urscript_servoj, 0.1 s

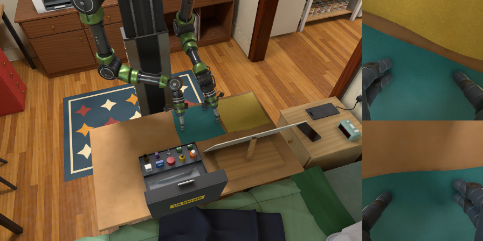R joints -63 -7 92 -38 -72 -105, 310 71 17, -2 0 -100, -100 7 2, 92, tips 0 -55 145, 12 54 147, -12 54 147. L joints 1 -32 110 -15 -41 -161, 318 251 17, -2 4 -100, 97 23 -1, 92, tips 0 55 145, 12 -54 147, -12 -54 147. Torso joints 744. Base. Camera 1245 -159 1198, -61 15 -77, 29 96 -4
servoj([-1.0982, -0.1141, 1.6006, -0.6680, -1.2521, -1.8327]) # right
rq_move(70) # right
set_thumb([0.000, -0.055, 0.145]) # right
set_index([0.012, 0.054, 0.147]) # right
set_middle([-0.012, 0.054, 0.147]) # right
servoj([0.0256, -0.5557, 1.9267, -0.2544, -0.7071, -2.8169]) # left
rq_move(70) # left
set_thumb([0.000, 0.055, 0.145]) # left
set_index([0.012, -0.054, 0.147]) # left
set_middle([-0.012, -0.054, 0.147]) # left
set_torso([0.744])
set_base([0.000, 0.000, 0.0000])

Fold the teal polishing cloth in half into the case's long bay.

servoj([-1.1081, -0.1173, 1.6035, -0.6679, -1.2583, -1.8254]) # right
rq_move(78) # right
set_thumb([0.000, -0.054, 0.145]) # right
set_index([0.012, 0.053, 0.147]) # right
set_middle([-0.012, 0.055, 0.147]) # right
servoj([0.0217, -0.5649, 1.9311, -0.2579, -0.7048, -2.8109]) # left
rq_move(104) # left
set_thumb([0.000, 0.043, 0.145]) # left
set_index([0.012, -0.045, 0.147]) # left
set_middle([-0.012, -0.046, 0.147]) # left
set_base([0.000, 0.000, 0.0001])
